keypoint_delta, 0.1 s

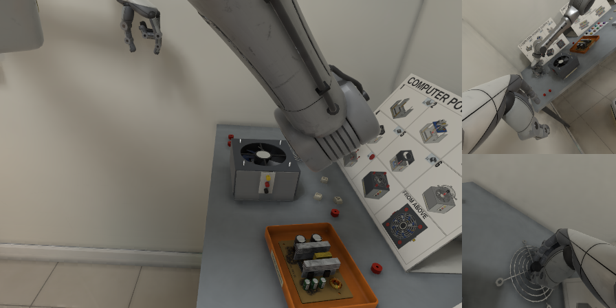R 259 420 772, 1 100 4, 17 -4 98, 21, tips 15 30 135, 25 67 135, 7 67 136, -11 44 71. L -226 166 831, 0 100 0, -100 0 9, 31, tips 13 -18 134, 16 -84 136, 7 -47 80, -11 -43 71. Base. Camera 438, 3 50 86, 100 -7 0

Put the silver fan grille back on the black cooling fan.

R500500500503500516497501485t501509498i500497499m499498499r500500497 L500500500505500500496500501t500500500i500500500m500500500r500500500 B500500500
